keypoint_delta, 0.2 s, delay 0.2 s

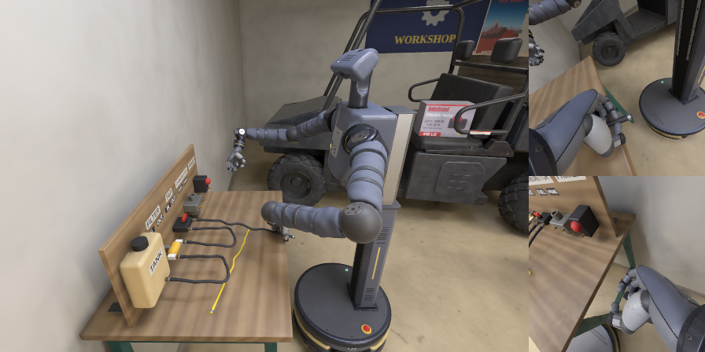R -150 580 1263, 45 64 -62, -88 42 -21, 10, tips 17 29 107, 17 65 108, 7 44 74, -10 40 66, -21 39 60. L 72 662 798, 19 98 -2, -8 0 -100, 0, tips 18 -34 107, 19 -56 109, 6 -43 74, -10 -40 66, -22 -39 59. Base. Camera 655, -1 44 90, 100 2 0

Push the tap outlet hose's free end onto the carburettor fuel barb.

R500500500504498501496502499t500500500i500501500m500500500r500500499l500500499 L500500500501501504500501495t503476484i505523482m500500497r500500497l501500498 B500500500
